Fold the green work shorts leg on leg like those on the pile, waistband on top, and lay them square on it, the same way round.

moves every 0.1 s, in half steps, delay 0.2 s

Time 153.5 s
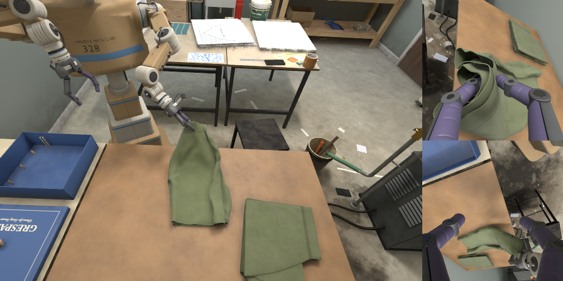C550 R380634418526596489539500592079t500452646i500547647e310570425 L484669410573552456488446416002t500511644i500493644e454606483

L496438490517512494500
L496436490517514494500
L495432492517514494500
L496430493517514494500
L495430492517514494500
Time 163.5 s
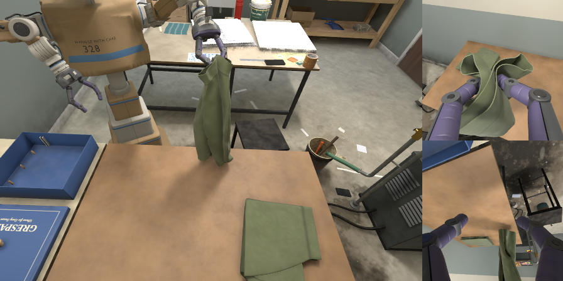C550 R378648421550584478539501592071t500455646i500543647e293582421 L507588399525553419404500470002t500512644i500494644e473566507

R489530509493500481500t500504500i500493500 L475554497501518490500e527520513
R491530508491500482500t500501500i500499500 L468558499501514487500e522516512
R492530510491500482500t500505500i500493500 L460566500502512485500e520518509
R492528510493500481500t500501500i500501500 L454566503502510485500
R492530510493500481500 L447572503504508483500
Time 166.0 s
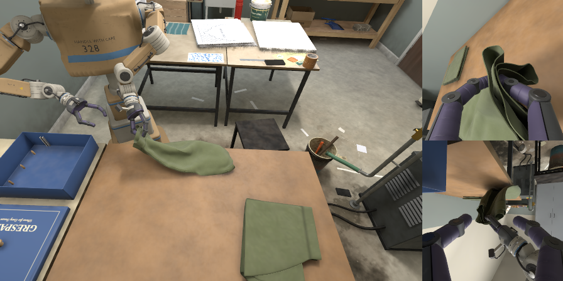C550 R372675427585537463540500592059t500462646i500538646e259636442 L429670397538541417426567499001t500512644i500494644e442604479

L463512505501502494500e468528501
L479504504
R502498503
hold
hold
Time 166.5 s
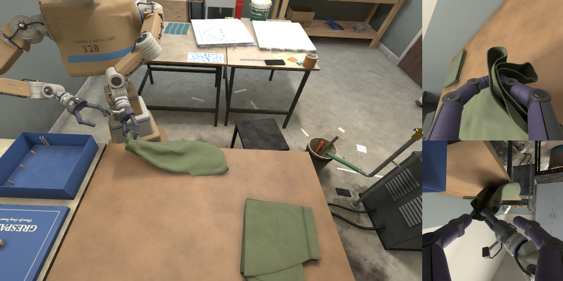C550 R372675427585537463540500592059t500462646i500538646e259636442 L421673398539539417429571500001t500512644i500494644e433610479

hold
hold
R500496504 L502496503
L504494502
hold
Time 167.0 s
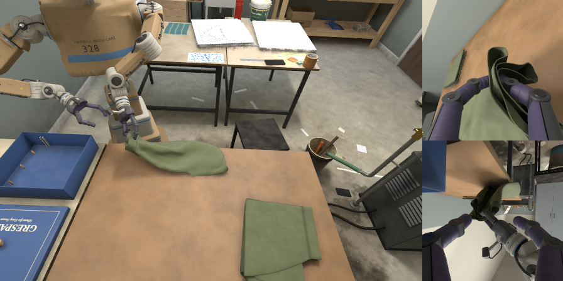C550 R373675427585537463540500592059t500462646i500538646e259636442 L421673398539539417429571500001t500512644i500494644e433610479

hold
hold
hold
hold
R500498504
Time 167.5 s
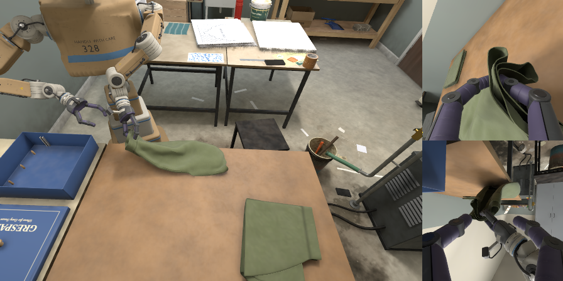C550 R373675427585537463540500592059t500462646i500538646e259636442 L421673398539539417429571500001t500512644i500494644e433610479

hold
hold
R516488499498500497500 L515476502500500507500
R533478496497500492500 L533454503498500515500
R544470495495500489500 L543444501498498520500
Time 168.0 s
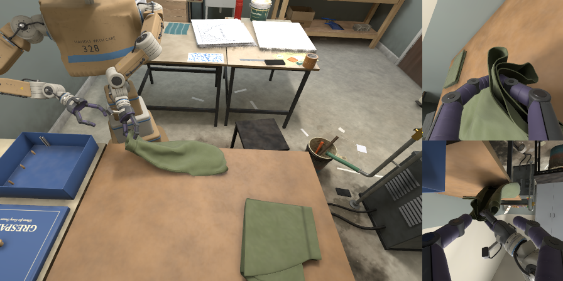C550 R373675427585536463540500592059t500462646i500538646e260637442 L422672398538540417428569500001t500512644i500494644e435609479

R546470497495500489500 L543444501500498522500
R544470495493500488500e538518485 L539444501500498522500
R546468494493502488500 L539444501500498522500
R550466492494502487500 L542442502500498522500
R551468494494500487500 L542444502501500523500
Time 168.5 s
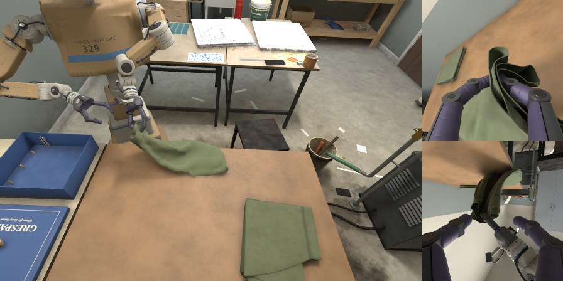C550 R384668425588526461540500592059t500462646i500538646e267641440 L431659397532545417417556498001t500512644i500494644e448599481

R551466494493500485500 L543442501499498524500
R549466495494500487500 L543440501500498526500
R546468494494500487500 L543442501500498526500
R544470495494500487500 L543442501498498527500
R543472497495500489500 L544442503499498529500
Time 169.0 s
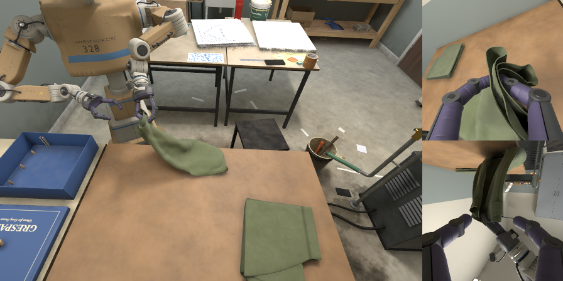C550 R398659423591513460540500592059t500462646i500538646e280647437 L443644397522551417406535496001t500512644i500494643e466587491

R538474497495500492500 L542444502498498527500
R522482498497500495500 L525464503499500517500
R507492500
L498494501498500501500
L497496502
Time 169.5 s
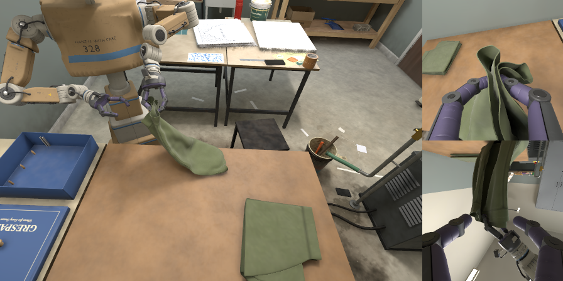C550 R406654422591506460540500592059t500462646i500538646e287650437 L451634397514554417402518495001t500512644i500494643e475584498

hold
hold
hold
hold
hold
